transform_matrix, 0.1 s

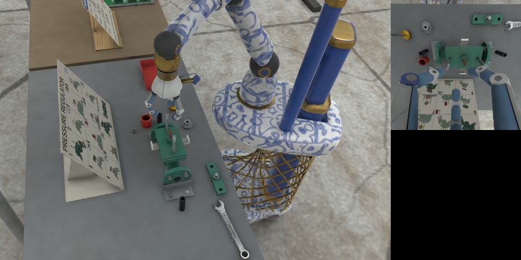R 371 331 252, 0 0 -100, 10 100 0, 53, tips 0 -34 146, 30 17 147, -30 17 146. Base. Camera 221 1095 1063, 4 -65 -76, -99 -14 7
matrix: -0.995 0.096 0.005 0.371 0.096 0.995 -0.002 0.331 -0.005 -0.002 -1.000 0.252; gripper: 0.053; thumb: 0.000 -0.034 0.146; index: 0.030 0.017 0.147; middle: -0.030 0.017 0.146
base: 0.000 0.000 0.000

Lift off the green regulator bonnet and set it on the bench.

matrix: -0.995 0.095 0.002 0.355 0.095 0.995 0.003 0.353 -0.002 0.003 -1.000 0.229; thumb: 0.000 -0.034 0.147
